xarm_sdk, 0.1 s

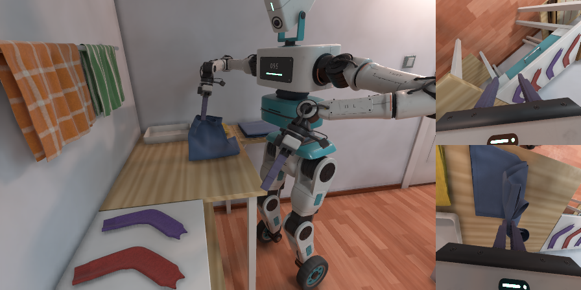R 361 -305 980, 28 16 -95, 29 93 24, 10. L 413 298 915, 57 -3 -82, 62 67 41, 55. Base. Camera 805 778 1322, -40 -83 -40, -89 46 -6
right.set_servo_cartesian([361.3, -305.5, 979.7, 165.9, 12.4, 159.5])
right.set_gripper_position(67)
left.set_servo_cartesian([413.3, 298.0, 915.1, 153.7, 23.5, 126.4])
left.set_gripper_position(365)
base.move(0.0, 0.0, 0.0)

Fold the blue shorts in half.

right.set_servo_cartesian([361.3, -305.4, 980.1, 165.9, 12.4, 159.5])
right.set_gripper_position(36)
base.move(-0.1, 0.0, 0.0)
